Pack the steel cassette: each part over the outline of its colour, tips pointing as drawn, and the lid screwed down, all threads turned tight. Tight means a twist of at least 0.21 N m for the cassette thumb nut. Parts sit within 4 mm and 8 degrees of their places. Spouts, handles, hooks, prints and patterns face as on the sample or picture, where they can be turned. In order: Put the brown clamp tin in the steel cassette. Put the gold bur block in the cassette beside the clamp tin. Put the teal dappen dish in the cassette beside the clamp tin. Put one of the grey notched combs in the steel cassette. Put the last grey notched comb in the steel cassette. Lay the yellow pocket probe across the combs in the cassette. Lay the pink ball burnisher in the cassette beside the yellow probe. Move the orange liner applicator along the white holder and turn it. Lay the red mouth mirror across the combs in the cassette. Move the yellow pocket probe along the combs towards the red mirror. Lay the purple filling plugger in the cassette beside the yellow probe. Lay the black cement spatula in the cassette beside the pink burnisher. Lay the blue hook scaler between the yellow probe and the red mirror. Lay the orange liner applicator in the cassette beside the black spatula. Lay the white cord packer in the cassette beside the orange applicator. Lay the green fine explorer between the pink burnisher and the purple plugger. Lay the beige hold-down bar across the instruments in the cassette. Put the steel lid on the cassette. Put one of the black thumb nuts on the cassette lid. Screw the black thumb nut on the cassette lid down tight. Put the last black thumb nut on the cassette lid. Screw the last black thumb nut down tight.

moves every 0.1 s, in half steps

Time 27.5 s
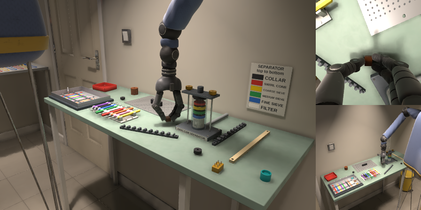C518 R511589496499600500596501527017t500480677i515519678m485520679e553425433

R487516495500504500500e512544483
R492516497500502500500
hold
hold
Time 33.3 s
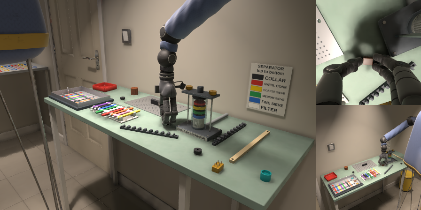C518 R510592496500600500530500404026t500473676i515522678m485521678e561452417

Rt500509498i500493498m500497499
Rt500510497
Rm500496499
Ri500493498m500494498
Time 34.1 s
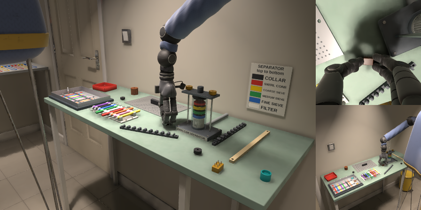C518 R510592496500600500529500404023t500476676i515521678m485522678e561452417

R496486500m500494498
R498476500
R496468498t500510497i500492497
R491462495m500493498
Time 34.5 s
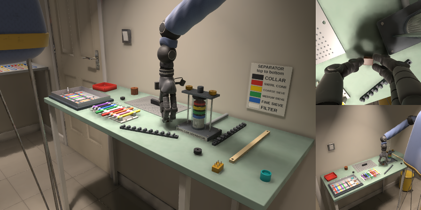C518 R509587495500600500529500404022t500476676i515521678m485522678e561449417

R485448490
R478434482
R474426479t500510496i500491497
R476426480t500511496i500490497m500492498e511456489
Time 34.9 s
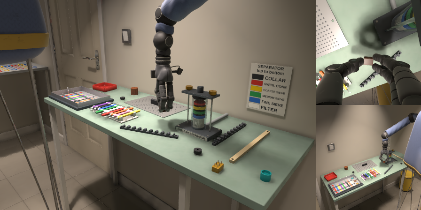C518 R505573491500600500530500404022t500477676i515521678m485522678e564442414

R480444484e509462491
R487462491
R491482495
hold
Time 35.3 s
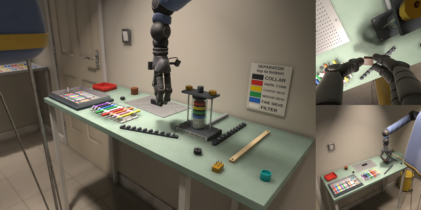C518 R503567490500600500529500404022t500477676i515521678m485522678e565436414

hold
hold
hold
B500502506
B499506518
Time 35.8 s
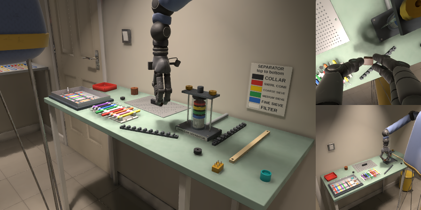C518 R503567490500600500530500405022t500477676i515521678m485522678e564436415

B498510530
B497514541
B496518552
B495521561
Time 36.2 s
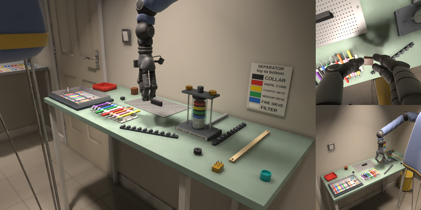C518 R484567507500600500541500409022t500477676i515521678m485522678e554436440

B495524569
B495525574
B494526577
B493527578
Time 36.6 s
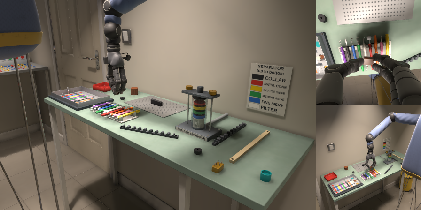C518 R446567530500600500560500420022t500477676i515521678m485522678e529436480

B494527577
B494525574
B495523568
R500498498 B496520560
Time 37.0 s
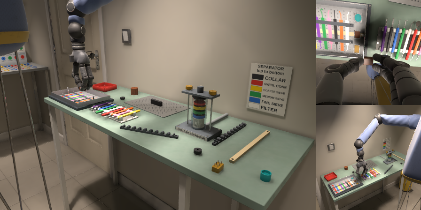C518 R402567545501600500576499435022t500477676i515521678m485521678e495436514

B496517551
B497514541
B498510529
B499506516
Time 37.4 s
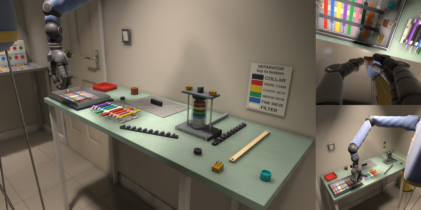C518 R376567549501600500583499445022t500477676i515521678m485521678e472436530

hold
R500498498500500502500
hold
hold
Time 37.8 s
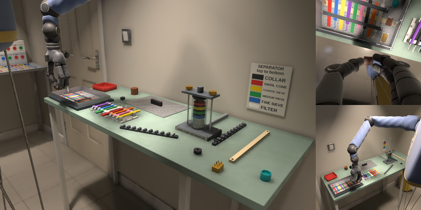C518 R375567550500600500584500446022t500477676i515521678m485521678e471436531

hold
R502500504500512498500
R515504508502528496500
R530510517501548494500
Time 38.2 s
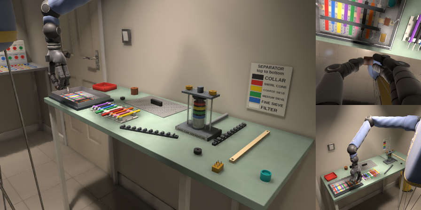C518 R376568551501600500578499438022t500477676i515521678m485521678e471437530

R541512524501566494500
R549516529499580492500
R554518531497590490500e511518493
R554520532495592490500e502492500
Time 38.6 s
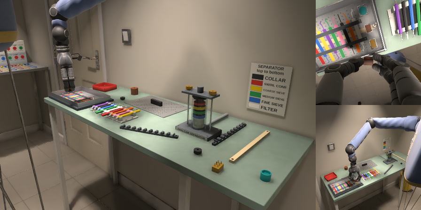C518 R387571557506600497532495405022t500477676i515521678m485521678e475441528

R554518534495592490500e506500497
R554516534495592490500e515522490
R556518532493590493500e517516490
R552516531493582495500e512502495
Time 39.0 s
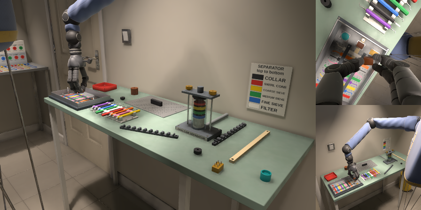C518 R399576564506599488464491407022t500477676i515521678m485521678e478442527

R545514527494570497500e517510490
R532510519496552496500e517518488
R519504510498532498500
R506500503500516500500
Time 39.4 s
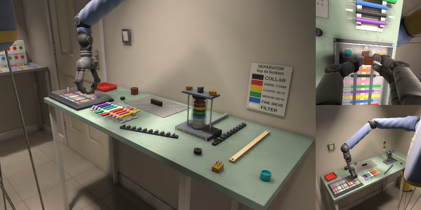C518 R407579569502598482431488429022t500477676i515521678m485521678e481444525

R500498500500504500500
hold
R498496498
hold
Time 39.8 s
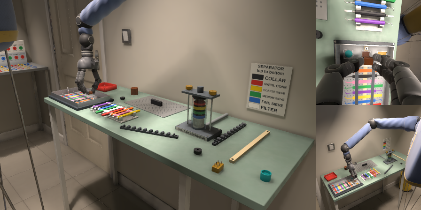C518 R407579569501598482429488430022t500477676i515521678m485521678e482445524

hold
hold
R496496498
hold
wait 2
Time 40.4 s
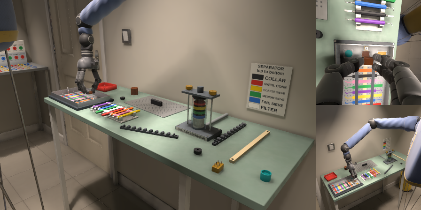C518 R407578569501598482429488430022t500477676i515521678m485521678e481445524

R502510496500502500500
R505524493
R507534491
R507536491
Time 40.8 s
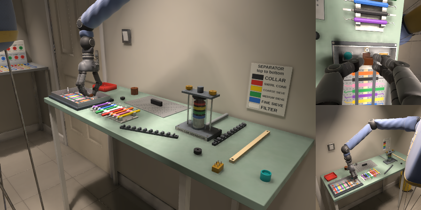C518 R408583568501598482429488431022t500477676i515521678m485521678e482448524

R503530494
R502520496
R500516498
R498514496
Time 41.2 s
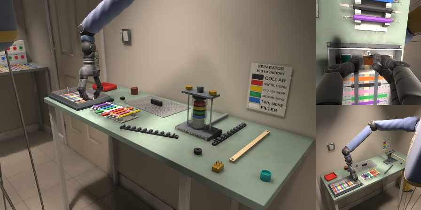C518 R409589568501598482429488431022t500477676i515521678m485521678e481451523

hold
R498500498
R500500502
R498500504
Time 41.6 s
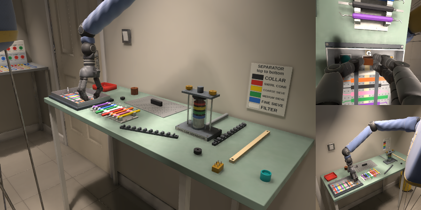C518 R409590568501598482429488431022t500477676i515521678m485521678e481452523

R499500506i500491497m500491497
R498498504
R498498500506500499500
R498500496514500501500
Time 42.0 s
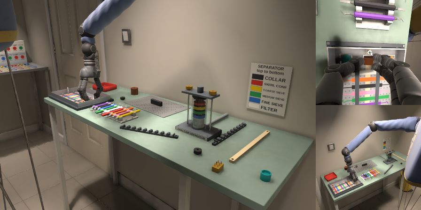C518 R409590569501599483429489431022t500477676i515521678m485521678e481452523

R499502494518500502500
R499504494518500502500e530500483
R497504494518500500500
R495502494516500500500
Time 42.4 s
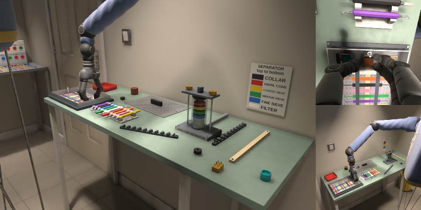C518 R409591568500600496429497429022t500477676i515521678m485522678e487451520

R496502496510500501500
hold
hold
Rt500508498i500493498m500494498
Rt500503499i500497499m500498499
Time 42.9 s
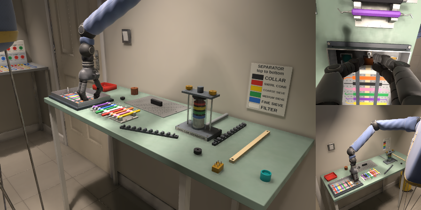C518 R409591568500600500429500429022t500477676i515521678m485521678e489452519

Rt500499500i500501500m500501500
Rt500498500i500502500m500502500
Rt500497500i500503500m500503500
R498500498i500503500m500503500
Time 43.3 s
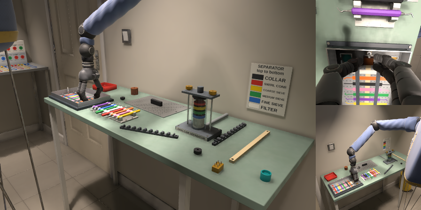C518 R409592568500600500429500429027t500474676i515524678m485524677e489452519

Rt500498500
Rt500498500m500503500
R498496496t500498500
R498486498t500498500m500503501
R498472498t500499500
R498454498t500501500i500501500
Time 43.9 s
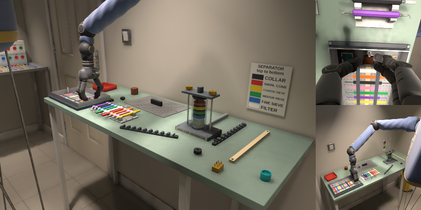C518 R409589568500600500429500429032t500472676i515525678m485527678e490450518

R501444494t500499500i500502500m500501500
R515448474500506500500i500502500m500501500
R537458452500514500500i500502500e549478469
R556472426500520500500e565484453
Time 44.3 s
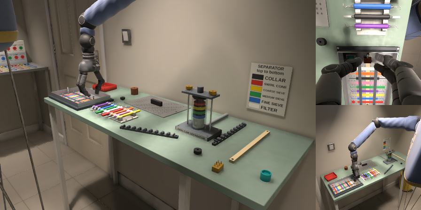C518 R413579563500600501426501433034t500471676i515527678m485527678e498444514

R569482410500524498500e580490437
R574490402498524498500e585500427
R576490403498524498500e584498421
R574490404500526498500e582494417
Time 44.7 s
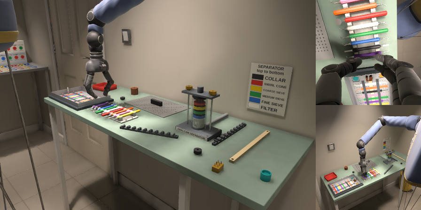C518 R429576543501600501415501447035t500471676i515528678m485528678e515443499

R574488402500526498500e579492411
R574490402498526498500e576496405
R574492404498526498500e574498400
R574496402500526498500e569498394
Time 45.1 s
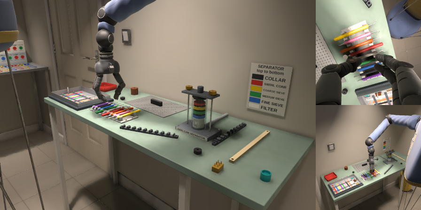C518 R446575522502600501406502465035t500471676i515528678m485528678e531441479

R576498401500526498500e567492388
R574498404498526498500
R574496404498524498500
R574496402500524498500
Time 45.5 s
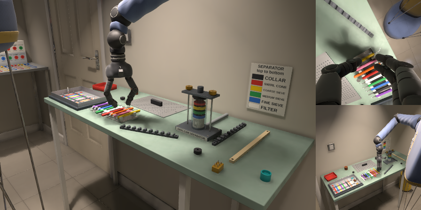C518 R463575501503600501401503483035t500471676i515528678m485528678e545440454

R574498402500526498500
R574498402500526498500
R574496404500526498500
R574496404498526498500
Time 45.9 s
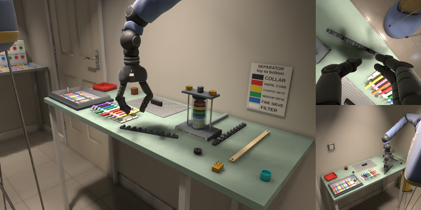C518 R480575480504600500400504503035t500471676i515528678m485528678e553438423

R576498403498526498500
R574498404500526498500
R574496404500526498500
R574498404500524498500
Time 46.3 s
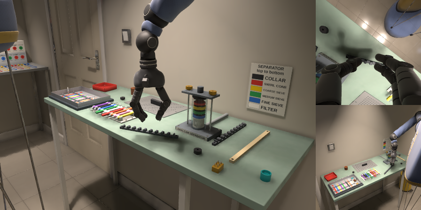C518 R494575462504600499402504520035t500471676i515528678m485528678e555433390

R574500404500526498500e478476348
R576504403500526498500e470478354
R574508406500526498500e467480365
R574512404498524498500e463482379
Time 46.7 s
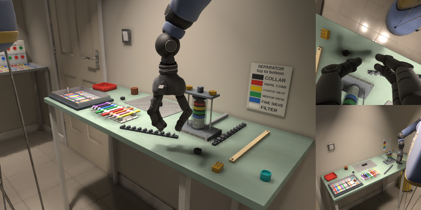C518 R513576439505600498409505540035t500471676i515528678m485528678e549428360

R574512406500524498500
R576514403500526496500
R574514404500526496500
R567512412500524498500e462484426
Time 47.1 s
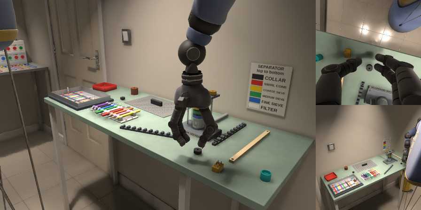C518 R530580418505600496418506557035t500471676i515528678m485528678e540423338

R558510425500520498500e468490441
R542508445498514498500e478496462
R527504467500510498500
R511500487
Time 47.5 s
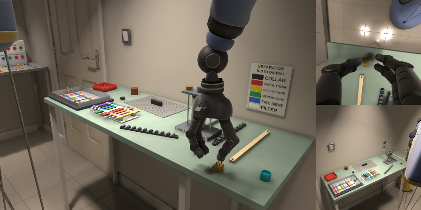C518 R540582406505600496425507566035t500471676i515528678m485528678e534422328

R502498496
hold
R498498500498500500500
hold
